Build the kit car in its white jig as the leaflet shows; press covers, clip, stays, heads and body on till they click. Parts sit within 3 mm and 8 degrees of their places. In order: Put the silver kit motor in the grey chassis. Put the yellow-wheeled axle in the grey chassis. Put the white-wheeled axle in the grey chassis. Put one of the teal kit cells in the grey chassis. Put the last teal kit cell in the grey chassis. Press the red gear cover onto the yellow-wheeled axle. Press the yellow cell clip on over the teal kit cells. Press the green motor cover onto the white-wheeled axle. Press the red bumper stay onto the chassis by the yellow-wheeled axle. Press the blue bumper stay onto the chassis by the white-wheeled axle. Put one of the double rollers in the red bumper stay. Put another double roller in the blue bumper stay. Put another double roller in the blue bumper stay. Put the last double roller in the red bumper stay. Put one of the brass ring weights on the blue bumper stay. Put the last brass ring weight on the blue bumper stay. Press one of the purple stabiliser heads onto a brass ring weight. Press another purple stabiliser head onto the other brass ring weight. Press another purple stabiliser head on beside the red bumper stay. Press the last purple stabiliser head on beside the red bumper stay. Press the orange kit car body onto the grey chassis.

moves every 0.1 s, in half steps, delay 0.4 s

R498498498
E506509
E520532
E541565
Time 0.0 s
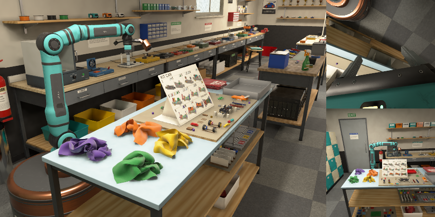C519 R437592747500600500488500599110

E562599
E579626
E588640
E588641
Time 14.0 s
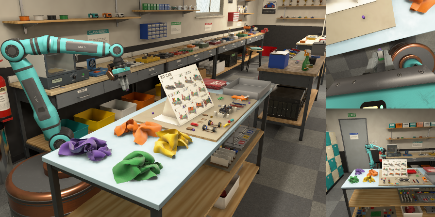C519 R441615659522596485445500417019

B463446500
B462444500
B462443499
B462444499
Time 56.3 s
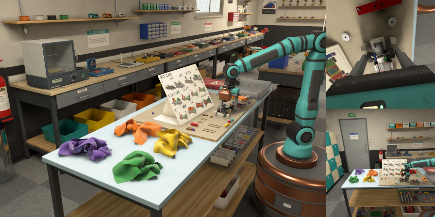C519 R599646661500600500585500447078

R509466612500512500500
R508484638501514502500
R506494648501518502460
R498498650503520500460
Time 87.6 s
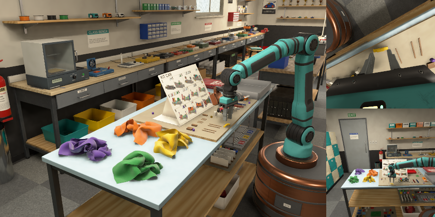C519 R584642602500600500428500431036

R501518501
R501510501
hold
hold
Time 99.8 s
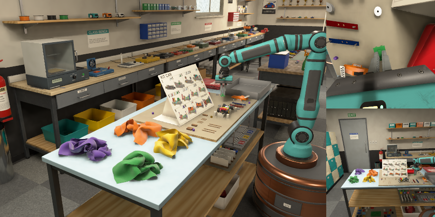C519 R600638705500600501401500514009

R497488360497400501500
R499492374497408501500
R500498400497428500500
R500504428497448500500
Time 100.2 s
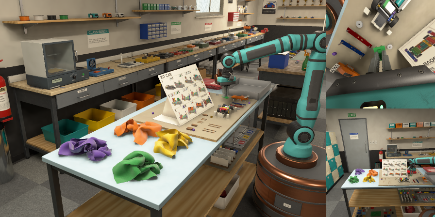C519 R599635682501600501409501458009

R501506457497470500500
R502506479497484500500
hold
R501500497
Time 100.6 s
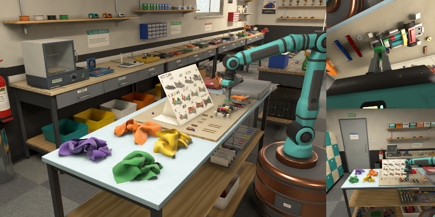C519 R598634664500600501439501421009

hold
hold
hold
hold
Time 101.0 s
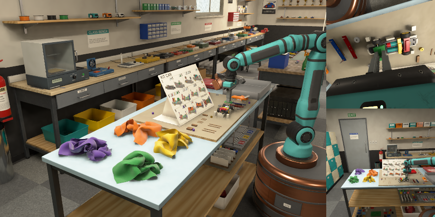C519 R598635660501600500447500415009

R501498502
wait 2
R501508502501500502500
R503516501502500503500
R503522501
R503520501
R503518501
R500516500
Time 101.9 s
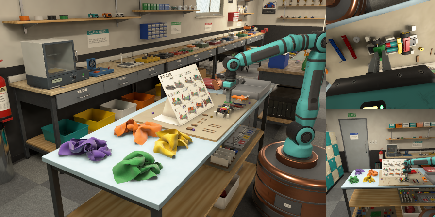C519 R598635660500600500447500415009

R502516499
R502516499
R503516501
R503518501
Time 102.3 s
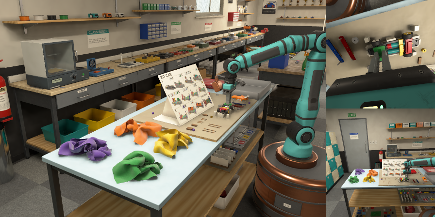C519 R598639660499600500447500415009

hold
R501516502500500500500
R501510502
R501502502
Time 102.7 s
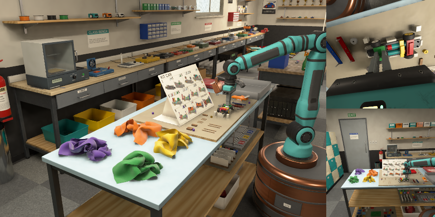C519 R598641660499600500447500415009

R501496502
R501492502
R503490501
hold
hold
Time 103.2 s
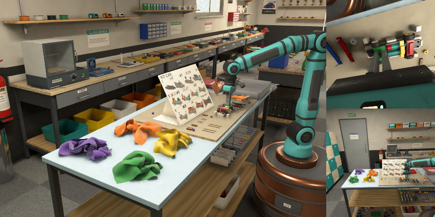C519 R598641660499600500447499415009

hold
hold
R500502500
R500504500
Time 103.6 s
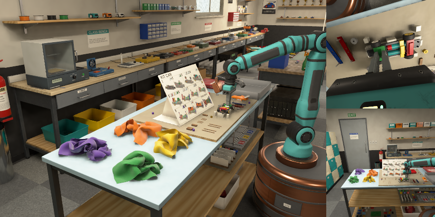C519 R598640660499600500447500415009

R500506500
R500502500500500500510
R503500501500500500508
hold
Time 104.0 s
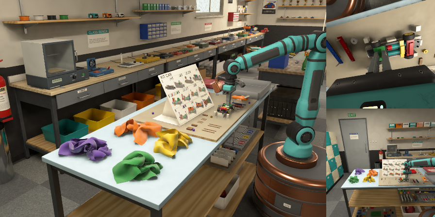C519 R598640660499600500447500415009

hold
hold
hold
R500486500
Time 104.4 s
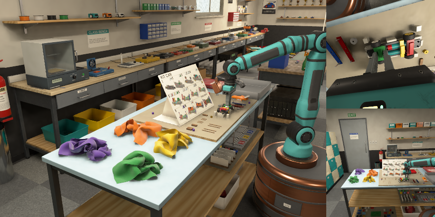C519 R598641660499600500447500415017

R503476501500496500500
R512466511500474500500
R525466525500448500500
R536478537500422500500
R542490546500406500540
R545502550500396500540
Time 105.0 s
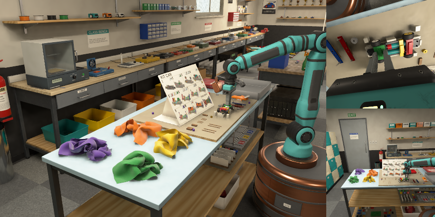C519 R598639660499600500448500415017

R547506549500392500540
R550510551502390500540
R548512550502390500540
R548514550502392500523
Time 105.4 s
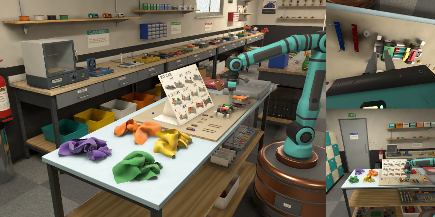C519 R603636665499600500486500401031

R546516547501398498500
R539516539501412498500
R531516532501430498500
R520512520500454500500
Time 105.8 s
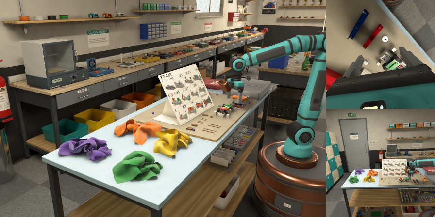C519 R611638673499600500544500410104

R512508511500474500500
R506504505
hold
hold
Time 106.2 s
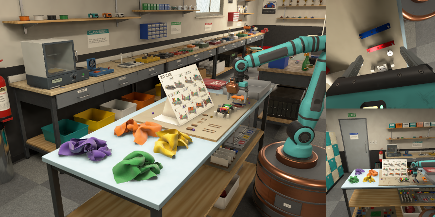C519 R616641679500600500580500440104

hold
R502512499
R502526499502498499500
R502536499
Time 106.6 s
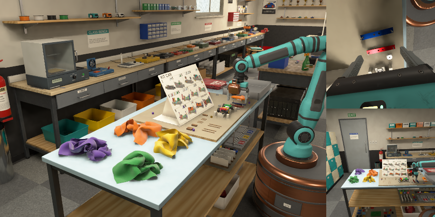C519 R617642680500600500584500446104

R503536501
R503528501
R503518501
hold
hold
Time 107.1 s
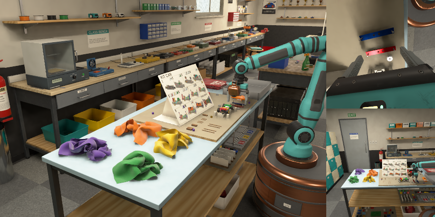C519 R617645680500600500585500447104

R500500500
hold
hold
R503498501498500501460
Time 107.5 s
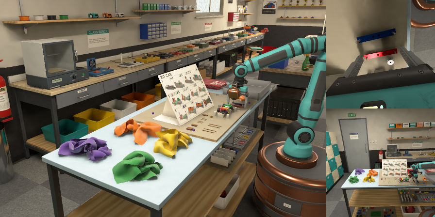C519 R617649680500600501585500447104

R503498501498500501460
R503498501500500500460
R502498499500500500490
R502498499500500500490
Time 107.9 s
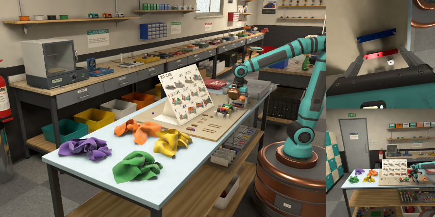C519 R617649680500600500585500447102

R502498499500500500490
hold
hold
hold
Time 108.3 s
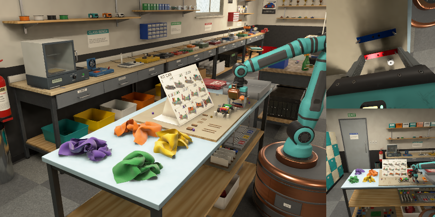C519 R617649680500600500585500447091

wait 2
R501486502
R499472498
R486450481
R469434458
R447434430
R429444405
R418460391
